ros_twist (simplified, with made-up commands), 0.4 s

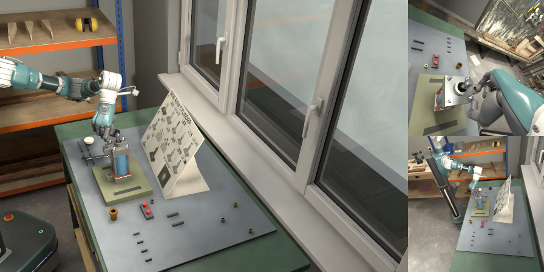R 116 -609 1004, -1 -1 -100, -96 -29 1, 9, tips 18 29 106, 18 64 108, 6 44 68, -10 41 61, -22 41 55. Base. Camera -956 -1428 1920, 77 31 -56, 40 -91 6

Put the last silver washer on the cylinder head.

twist: {linear: {x: 0.000, y: 0.000, z: 0.093}, angular: {x: 0.00, y: 0.00, z: 0.00}}
gripper: {position: 0.011}
thumb: {thumb_x: 0.000, thumb_y: 0.000, thumb_z: 0.000}
index: {index_x: 0.000, index_y: 0.000, index_z: 0.000}
middle: {middle_x: 0.000, middle_y: 0.001, middle_z: 0.007}
ring: {ring_x: 0.000, ring_y: -0.002, ring_z: 0.006}
little: {little_x: 0.000, little_y: 0.000, little_z: 0.004}
cmd_vel: {linear: {x: 0.000, y: 0.000}, angular: {z: 0.000}}
